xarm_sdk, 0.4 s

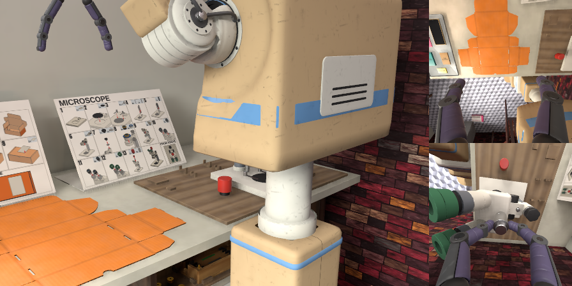R 311 -284 324, 1 0 -100, 100 4 1, 21, tips 0 -18 145, 0 19 146. L 350 290 438, 0 0 -100, 0 -100 0, 126, tips 0 75 146, 0 -74 147. Base. Camera -500 713 452, 70 -68 -24, -70 -72 1
right.set_servo_cartesian([310.6, -283.8, 324.1, 179.7, 0.2, 92.5])
right.set_gripper_position(141)
right.move_thumb(0.0, -18.4, 145.0)
right.move_index(0.0, 19.1, 145.6)
left.set_servo_cartesian([350.4, 290.2, 438.1, -179.9, 0.1, 0.0])
left.set_gripper_position(850)
left.move_thumb(0.0, 74.6, 146.0)
left.move_index(0.0, -74.1, 146.5)
base.move(0.0, 0.0, 0.0)

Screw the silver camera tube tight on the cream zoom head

right.set_servo_cartesian([310.8, -283.5, 325.8, 179.7, 0.1, 96.8])
right.set_gripper_position(52)
right.move_thumb(0.0, -15.4, 144.1)
right.move_index(0.0, 14.2, 144.1)
left.set_servo_cartesian([350.5, 290.1, 438.1, -180.0, 0.1, 0.0])
base.move(0.2, -0.2, 0.0)
